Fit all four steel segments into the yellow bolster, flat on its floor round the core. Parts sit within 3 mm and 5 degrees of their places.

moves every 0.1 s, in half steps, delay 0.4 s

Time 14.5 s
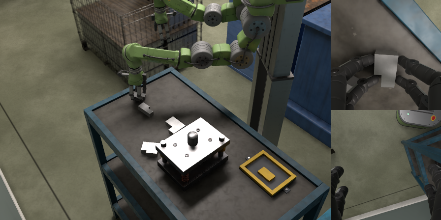C543 R478772701500600500526500404126t518426647i518574647m482574647r482426647e550738688 L450788590500600500523500597034t518525646i518475647m482482647r482524647e527731588

Lt500492498i500511497m500509496r500489497
Lt500479492i500529488m500526486r500470488
Lt500468485i500543476m500540472r500456475
Lt500466482i500546471m500543467r500454471
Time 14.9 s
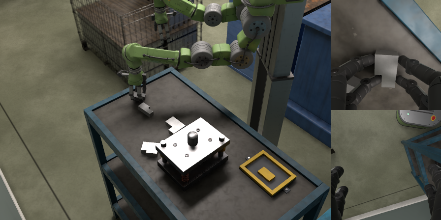C543 R478772700500600500526500404126t518426647i518574647m482574647r482426647e550738688 L450788590500600500523500597034t518526647i518475647m482487647r482524647e527731588

L502494499t500468483i500546472m500542468r500455472
L502476499
L503456496501498502500
L510434485501490502500
L519420467500480500500
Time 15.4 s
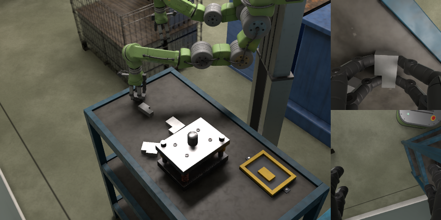C543 R478772701500600500526500404126t518426647i518574647m482574647r482426647e550738688 L450789590500600500523500597028t518522646i518478646m482489646r482521646e527731588

L530424443500474500500
L540440422499470498500
L545452407499468498500
L547460402500468500500
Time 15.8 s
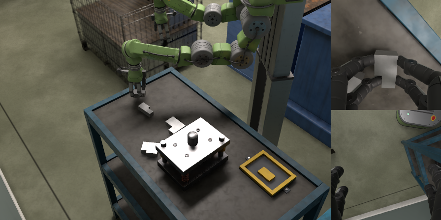C543 R478772701500600500526500404126t518426647i518574647m482574647r482426647e550738688 L450781589500600501520499598028t518522646i518478646m482489646r482521646e527728587

L549464401500468500500
L550466403499468498500
L550466403499468498500
L548466404499468498500e514486463
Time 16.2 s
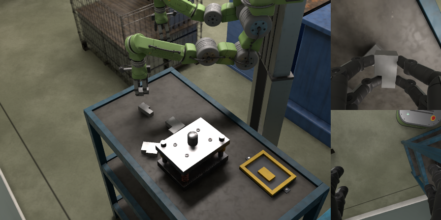C543 R478772701500600500526500404126t518426647i518574647m482574647r482426647e550738688 L457768574500600500499500600028t518522646i518478646m482489646r482521646e533723581

L548466404499468498500e512488464
L547464402499468498500
L549464401499466498500
L550464403500468500500e508482459
